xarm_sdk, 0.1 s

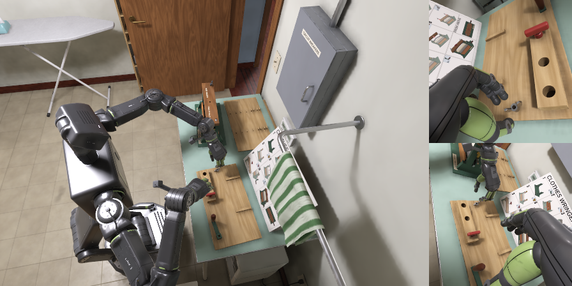R 341 -259 291, 1 0 -100, 82 57 1, 96, tips 15 -12 123, 21 106 124, 4 106 125, -13 107 122, -28 104 102. L 540 -38 77, -1 0 -100, -22 97 1, 28, tips 15 -25 124, 23 -68 125, 6 -68 125, -10 -40 66, -21 -39 60. Base. Camera 216 -642 1212, 27 52 -81, 91 -42 3
right.set_servo_cartesian([340.9, -259.0, 291.4, 179.6, 0.2, 124.9])
right.set_gripper_position(850)
right.move_thumb(14.9, -12.1, 123.1)
right.move_index(21.1, 105.7, 124.2)
right.move_middle(4.0, 106.3, 125.3)
right.move_ring(-12.5, 106.7, 121.6)
right.move_little(-28.1, 104.4, 102.2)
left.set_servo_cartesian([539.5, -37.6, 76.7, 179.7, -0.6, -167.0])
left.set_gripper_position(248)
left.move_thumb(14.8, -25.2, 124.5)
left.move_index(23.3, -68.2, 125.0)
left.move_middle(6.2, -68.1, 125.5)
left.move_ring(-9.7, -39.8, 66.1)
left.move_little(-21.4, -39.0, 60.1)
base.move(0.0, 0.0, 0.0)

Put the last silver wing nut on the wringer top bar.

right.set_servo_cartesian([340.8, -258.8, 291.5, 179.6, 0.3, 124.9])
left.set_servo_cartesian([546.4, -51.7, 65.1, 179.8, -0.3, -168.4])
left.set_gripper_position(249)
left.move_thumb(15.5, -25.4, 124.2)
left.move_index(23.3, -68.4, 125.0)
left.move_middle(6.1, -68.3, 125.5)
left.move_ring(-9.7, -39.7, 66.0)
left.move_little(-20.9, -39.2, 59.4)
base.move(-0.3, 0.0, 0.0)
